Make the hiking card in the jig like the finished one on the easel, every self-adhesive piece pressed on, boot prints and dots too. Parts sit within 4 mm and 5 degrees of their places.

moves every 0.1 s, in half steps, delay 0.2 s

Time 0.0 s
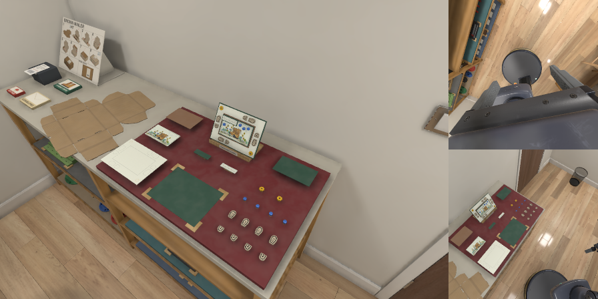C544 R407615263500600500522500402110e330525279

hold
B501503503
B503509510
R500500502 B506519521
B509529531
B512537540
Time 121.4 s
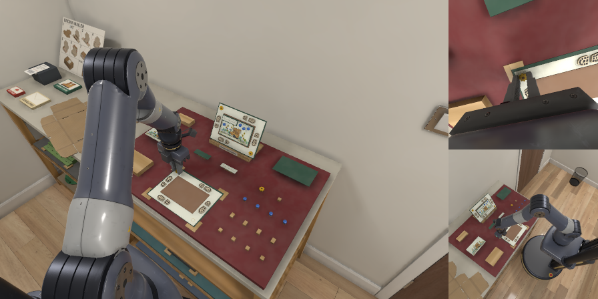C544 R456685415500600500581500441016e451560363

R500498498500500500505
hold
hold
hold
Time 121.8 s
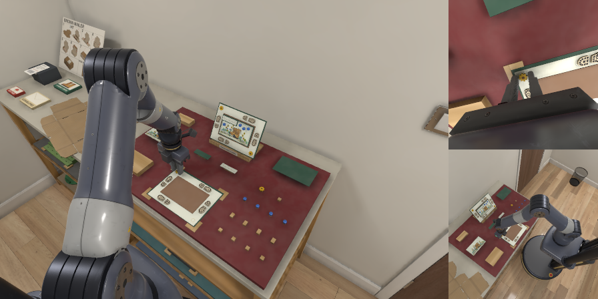C544 R456685415500600500581500441022e451560364

hold
R500492496
R502486496
R506486494
R513490491
R515496487
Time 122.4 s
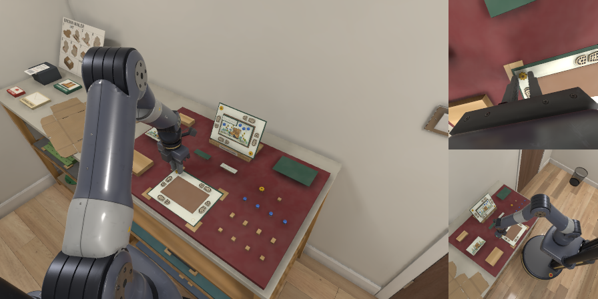C544 R457684415500600500581500441021e451559363

R515502489
R511506493
R504508496
R500508498
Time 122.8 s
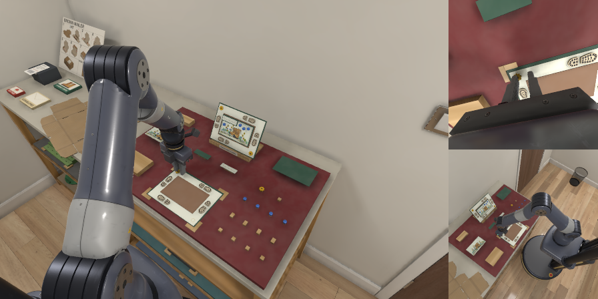C544 R459684413500600500581500441021e452558362

R500506498
R500504498
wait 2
R500492498
R500482498
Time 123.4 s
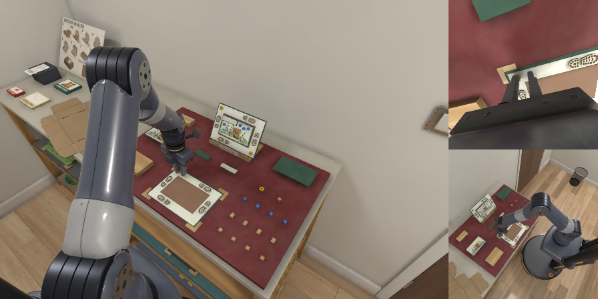C544 R460685413500600500581500441021e453559362

R504476496
R515476493
R543478487
R576484477500500500509
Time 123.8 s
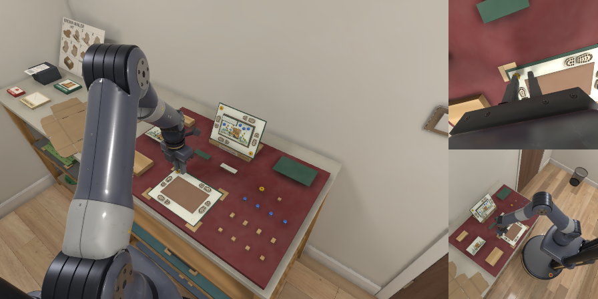C544 R460681413500600500581500441021e453557361

R602490469
R613494468
R615496468
R617496466
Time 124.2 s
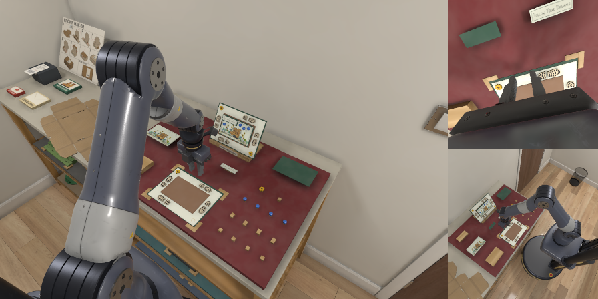C544 R478679408499600500581500441030e461554357

R615496466
R617496466
R619496466
R615498466500500498500
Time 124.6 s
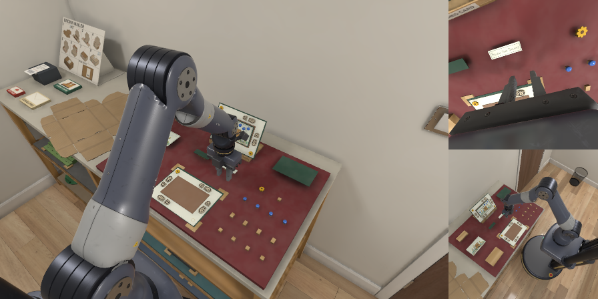C544 R504678401499600500581501441030e475555353

R607500467
R588506472
R553510484
R523514492
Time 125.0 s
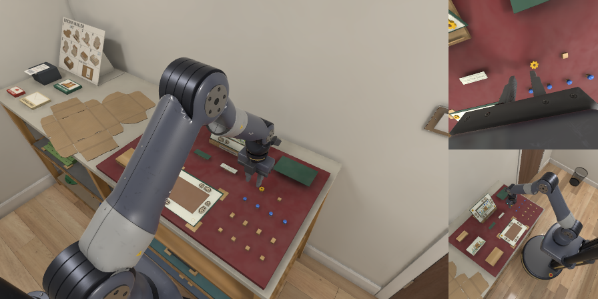C544 R528678394500600500581500441030e488559348

R506508498
hold
hold
hold
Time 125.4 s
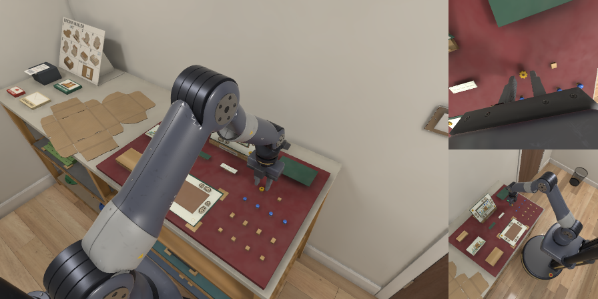C544 R534680392500600500581500441030e493563347

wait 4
R498498498
R496498498
hold
hold
hold
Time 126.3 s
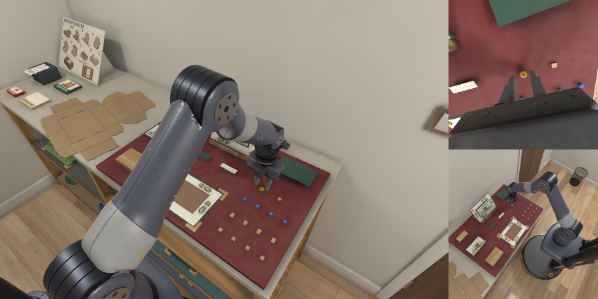C544 R533680392500600500581500441030e493562347

R500508498
R500516498
R500516498
R500510500502500500500
R500506500
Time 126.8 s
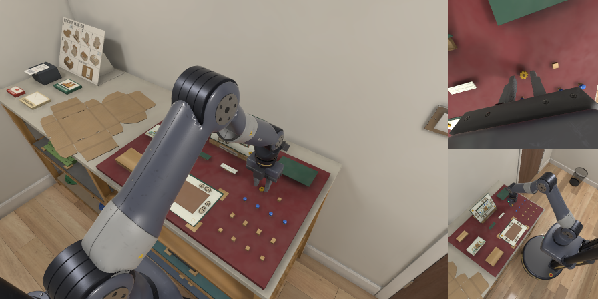C544 R533682392500600500581500441030e493564348

R498504498
hold
hold
R500498498500500500483
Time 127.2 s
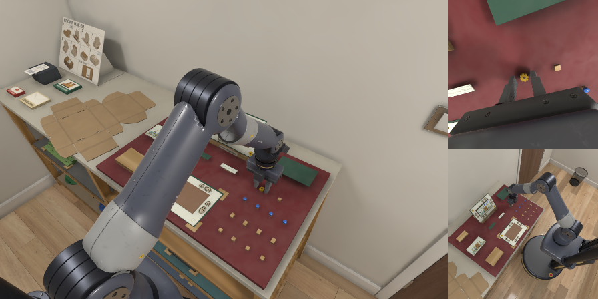C544 R533684393500600501581500441030e494565349

hold
hold
hold
hold
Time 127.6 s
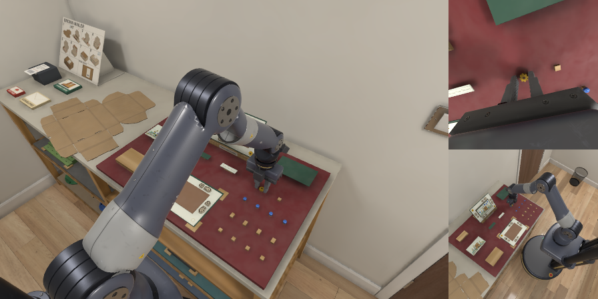C544 R533684392500600501581500441020e494565349

hold
R498488498500500500495
R492476495
R467472482
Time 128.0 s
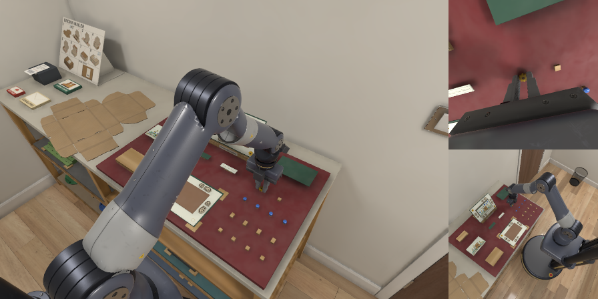C544 R533684393500600500581500441017e494565349

R438476468
R409486452
R390492442
R382496440
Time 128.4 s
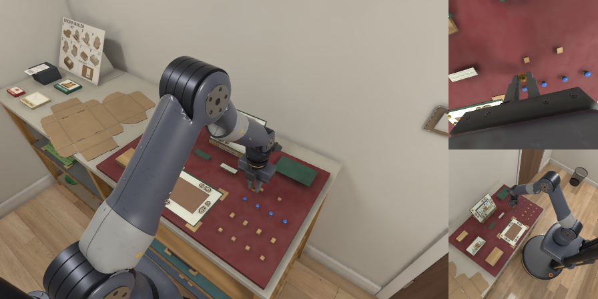C544 R524679388500600501581500441016e489558346

R384496440
R382496438
R384496440
R395502447
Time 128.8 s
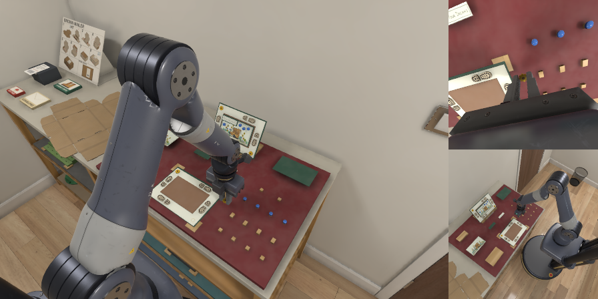C544 R498679375500600501581500441016e477547341

R411508454
R444516470
R477520486
R496514496
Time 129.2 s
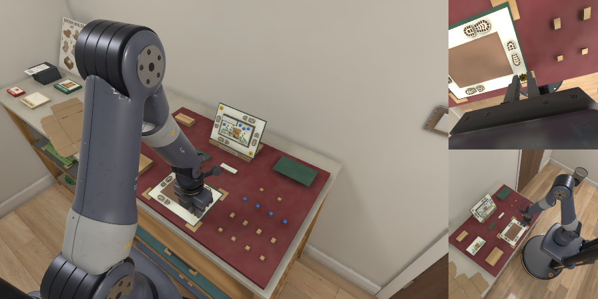C544 R477680364501600501581500441016e466541339

hold
hold
hold
hold
hold
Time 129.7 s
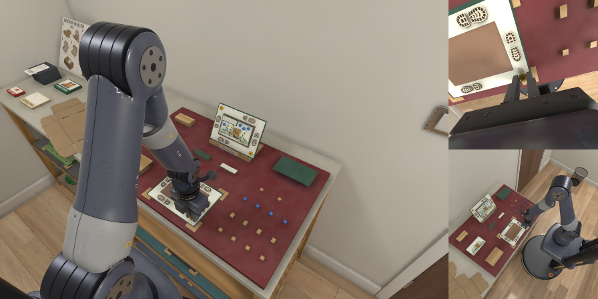C544 R475682363500600500581500441016e465542341

hold
hold
hold
R502500500
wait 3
R500506500
R500510500
R500512500
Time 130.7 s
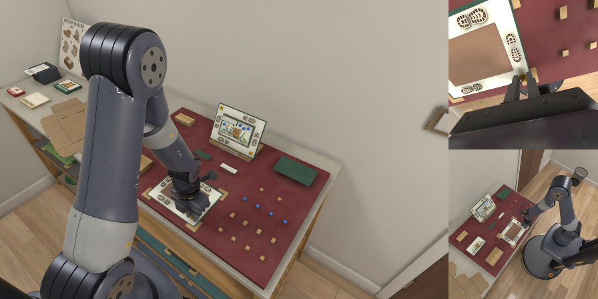C544 R475682363500600500581500441016e465542341

R500512500
R500508498
R500504498
hold
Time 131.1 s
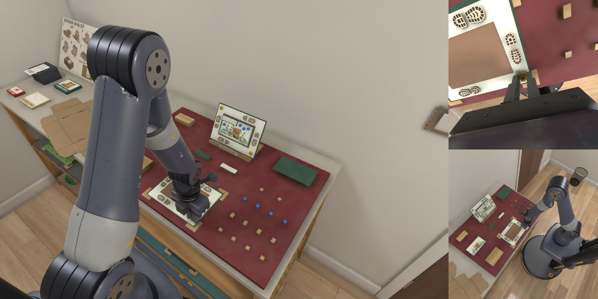C544 R475685364500600500581500441016e466545344

R500500500500502500510
R500500500500502500505
hold
R500498498
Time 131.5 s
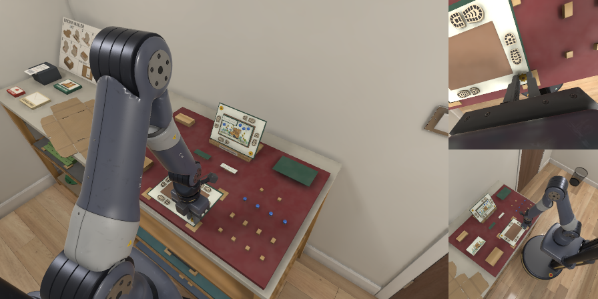C544 R475686364500600500580500440022e467545344

hold
hold
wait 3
R500492498
R502486498
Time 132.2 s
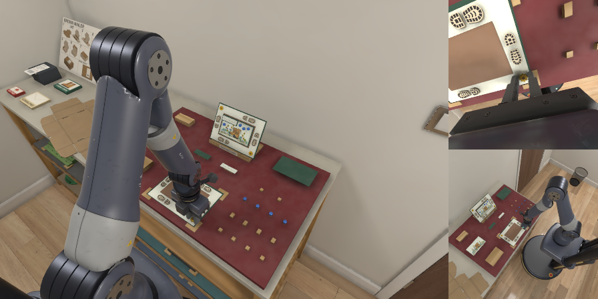C544 R475686364500600500580500440021e467545344

R506488494
R511492489
R515498487
R515504489
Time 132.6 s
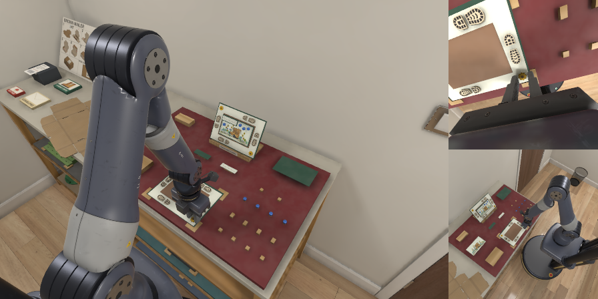C544 R476684363500600500580500440021e466544343

R509506493
R502508496
R500508498
R500508500
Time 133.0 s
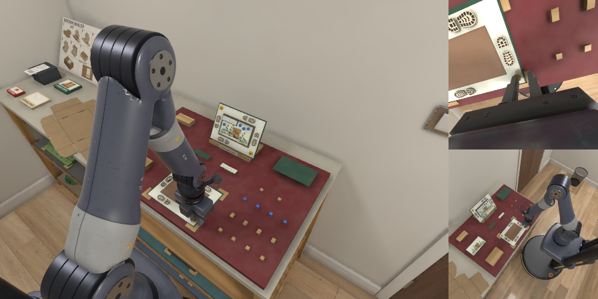C544 R479684361500600500580500440021e469544342

hold
hold
hold
R500494500
R500482500
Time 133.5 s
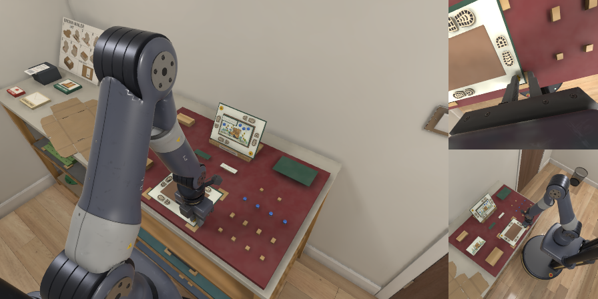C544 R478685361500600500580501440021e469544343

R500474498
R504472500
R523470512500510500500
R546472525500524500540
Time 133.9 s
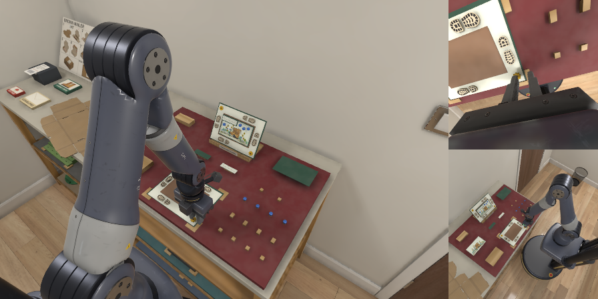C544 R479681361500600500580500440021e467542340

R575482541500540500540
R598492557500550500540
R608496562500556500540
R608496562500556500540
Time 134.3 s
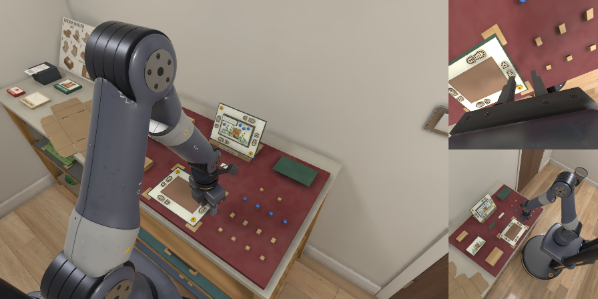C544 R491676369500600500565500424039e470541336

R608496562500556498540
R610496562500556498536
R608496560500554500500
R608498562502554500500
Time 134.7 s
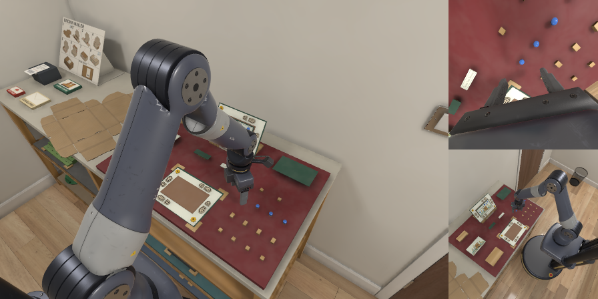C544 R515675383500600500527500404075e481549341

R608498562502556498500
R608498562500556498500
R608498562500554498500
R608500562502552498500
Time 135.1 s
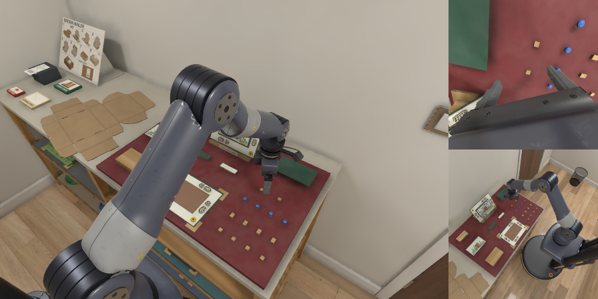C544 R539675396500600500484500401098e493562347

R593502553502546498500
R577504546502538498500
R558506534502528498500
R531510518502516498500
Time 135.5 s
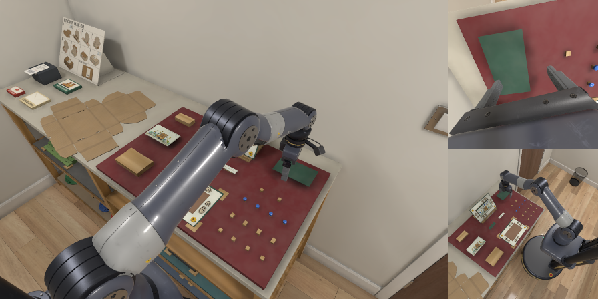C544 R561676408499600499449499414098e504583353

R512510507
hold
hold
R500498500500500500500
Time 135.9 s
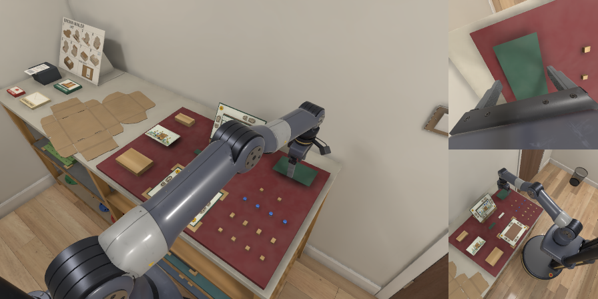C544 R567678412500600500440500420098e508598355

hold
hold
R498498498
hold
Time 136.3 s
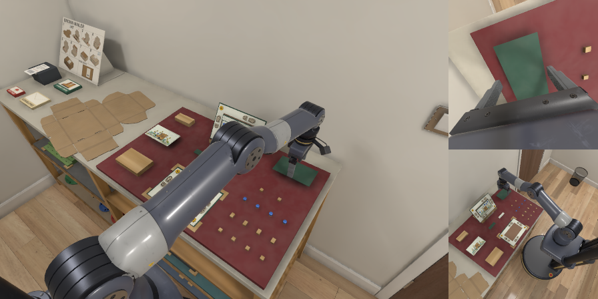C544 R567678412500600500440500420098e508599355

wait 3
R498498498
hold
R498496498
hold
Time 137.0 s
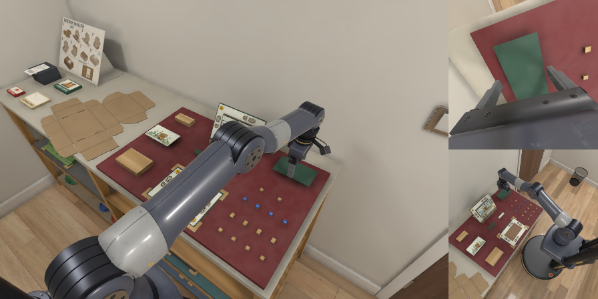C544 R567678412500600500440500420098e508599355

hold
hold
R498508496
R497514492
R496514494
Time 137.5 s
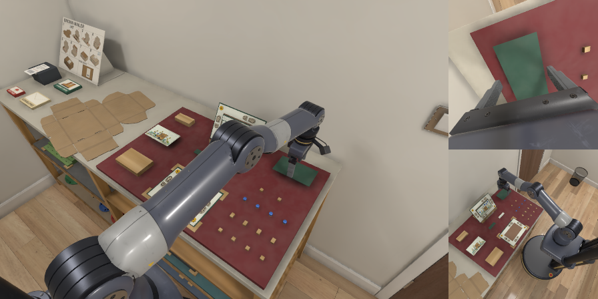C544 R567678412500600500440500420098e508598355

R498510498
R498508498
R498504498
hold
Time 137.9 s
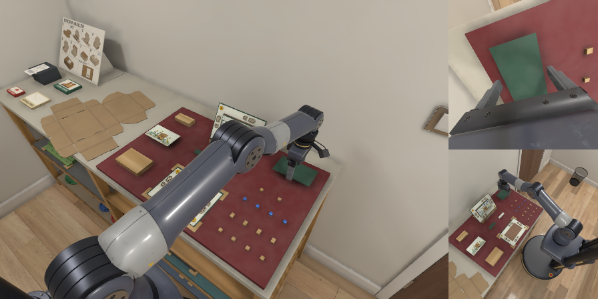C544 R566681411500600500440500420098e508598355

hold
R500498498500500500483
hold
hold
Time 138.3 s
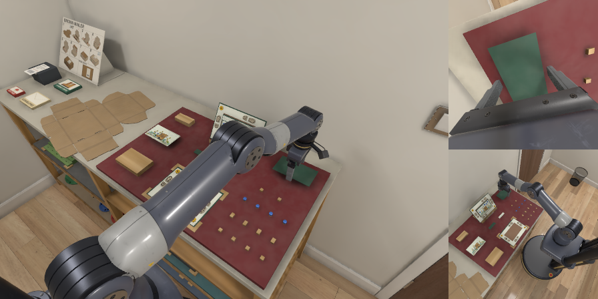C544 R566682411500600500440500420098e508599355

hold
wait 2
R498490498500500500496
R494480496
R473474486
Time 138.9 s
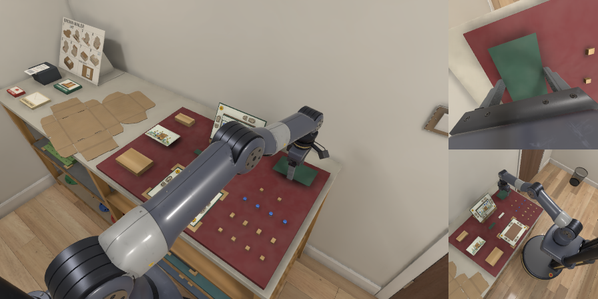C544 R566682411500600500440500420084e508599355

R450476474
R423482460
R405490451500500500500
R395494447
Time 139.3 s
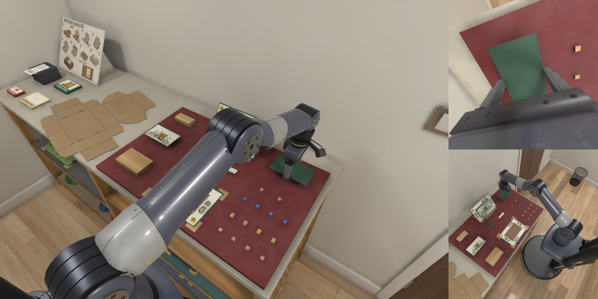C544 R561677408500600500440500420084e505587353

R391498448
R387498458
R384498470
R381498480
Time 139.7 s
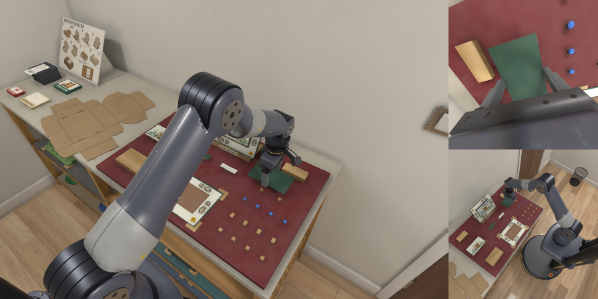C544 R539676398501600501440501420084e494565349

R381498486
R383498488
R383498488
R381498488
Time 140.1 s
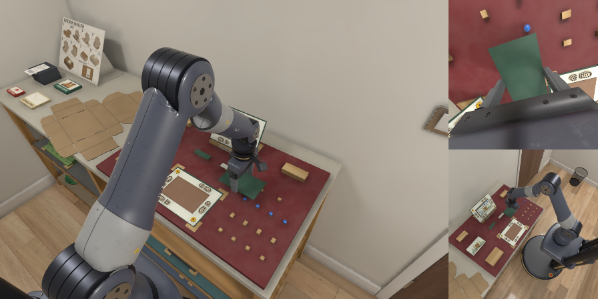C544 R513676394501600500440501420084e481554347

R379500485
R381500486
R391500488
R412510492
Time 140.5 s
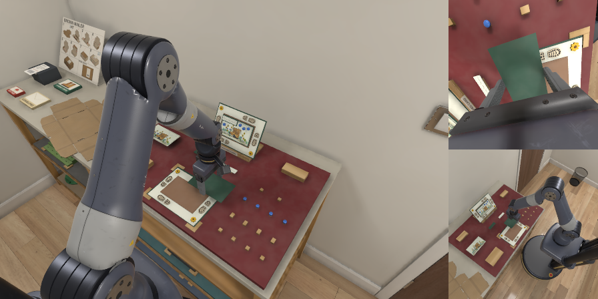C544 R486676391501600500440500420084e467547347

R440522494
R470528496
R492524497
R500514498
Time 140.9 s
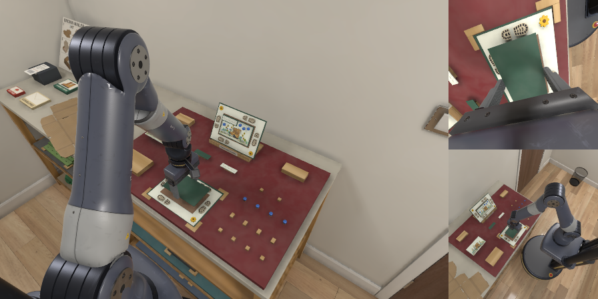C544 R467679390501600500440500420084e457546349

hold
hold
hold
hold
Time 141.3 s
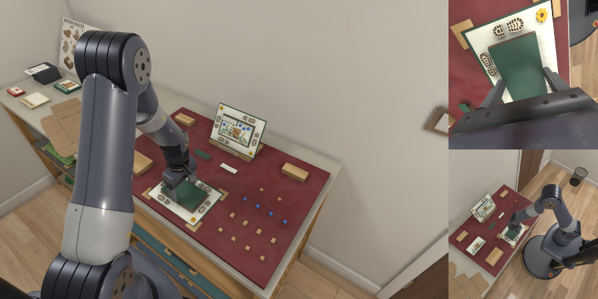C544 R466682389500600500440500420084e457548352

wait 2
R502504498
R502508498
R500510498
R500510500
R500506498
R500504498
